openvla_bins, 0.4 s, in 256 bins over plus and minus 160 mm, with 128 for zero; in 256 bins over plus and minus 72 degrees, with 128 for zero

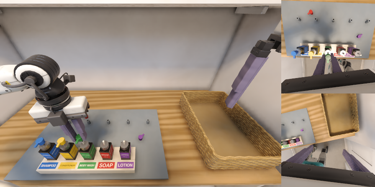R 277 32 237, 0 80 61, 94 21 -27, 128. L -224 157 398, 0 80 61, 98 -11 15, 22. Base. Head 20 37. Camera 561, 0 -80 -60

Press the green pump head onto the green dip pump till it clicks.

128 128 128 128 128 128 255 128 130 129 128 128 128 26 128 128 128 128 128
